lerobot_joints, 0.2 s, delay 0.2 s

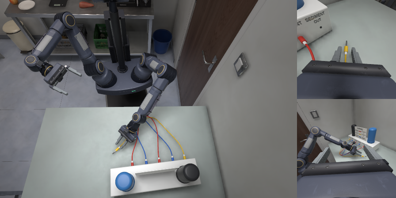R joints 13 -20 -18 104 57 84 90, 344 -265 389, 57 80 -18, 80 -60 -8, 110. L joints -5 54 20 87 27 5 106, 616 -93 46, 48 -66 -58, -80 -59 0, 31. Torso joints 401. Base. Camera 881 0 1130, -45 12 -88, 19 98 4
{"right_j1.pos": 13.1, "right_j2.pos": -20.2, "right_j3.pos": -17.8, "right_j4.pos": 104.3, "right_j5.pos": 56.6, "right_j6.pos": 83.7, "right_j7.pos": 90.5, "right_grip.pos": 100, "left_j1.pos": -5.2, "left_j2.pos": 53.8, "left_j3.pos": 19.6, "left_j4.pos": 87.3, "left_j5.pos": 27.4, "left_j6.pos": 5.2, "left_j7.pos": 106.1, "left_grip.pos": 28, "t1.pos": 400.9, "forward.pos": 0.0, "left.pos": 0.0, "turn_left.pos": 0.0}

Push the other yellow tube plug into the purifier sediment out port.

{"right_j1.pos": 13.1, "right_j2.pos": -20.3, "right_j3.pos": -17.8, "right_j4.pos": 104.4, "right_j5.pos": 56.6, "right_j6.pos": 83.8, "right_j7.pos": 90.4, "right_grip.pos": 100, "left_j1.pos": -4.6, "left_j2.pos": 59.8, "left_j3.pos": 21.2, "left_j4.pos": 83.6, "left_j5.pos": 26.7, "left_j6.pos": 3.1, "left_j7.pos": 104.1, "left_grip.pos": 28, "t1.pos": 401.0, "forward.pos": 0.0, "left.pos": 0.0, "turn_left.pos": 0.0}
